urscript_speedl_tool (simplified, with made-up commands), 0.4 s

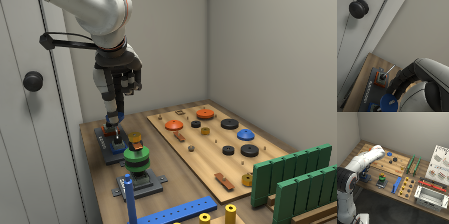R -151 261 648, 0 100 1, -12 -1 99, 40, tips 22 35 176, 34 96 179, 9 96 178, -15 61 79, -31 60 72. Camera 1228, -2 38 93, 100 5 0

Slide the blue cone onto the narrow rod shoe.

speedl(in_tool([0.001, -0.002, 0.099, 0.00, 0.00, 0.00]), a=5)
rq_move(209)
set_thumb([0.000, 0.000, 0.000])
set_index([0.000, 0.000, 0.000])
set_middle([0.000, 0.000, 0.000])
set_ring([0.000, 0.000, 0.000])
set_little([0.000, 0.000, 0.000])
